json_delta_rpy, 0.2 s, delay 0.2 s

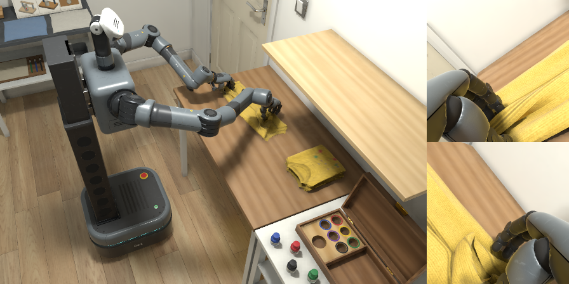R 757 -150 28, 4 3 -100, 88 47 5, 47, tips 17 15 124, 26 78 124, 6 79 125, -15 79 121. L 649 92 27, 29 6 -96, -93 -21 -29, 27, tips 17 -25 123, 25 -68 125, 6 -68 125, -15 -69 121. Base. Camera -90 -1329 1300, 29 63 -72, 92 -40 3

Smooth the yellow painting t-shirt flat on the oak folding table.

{"right": {"grip": 0.40, "thumb": {"thumb_x": 0.2, "thumb_y": 5.3, "thumb_z": -0.2}, "index": {"index_x": -0.1, "index_y": -4.0, "index_z": 0.2}, "middle": {"middle_x": 0.0, "middle_y": -4.9, "middle_z": 0.0}, "ring": {"ring_x": -0.3, "ring_y": -5.1, "ring_z": 0.1}}, "left": {"grip": 0.19, "thumb": {"thumb_x": 0.0, "thumb_y": -4.2, "thumb_z": -0.1}, "index": {"index_x": 0.0, "index_y": 5.1, "index_z": 0.4}, "middle": {"middle_x": 0.0, "middle_y": 5.3, "middle_z": 0.0}, "ring": {"ring_x": 0.1, "ring_y": 4.9, "ring_z": 0.0}}}
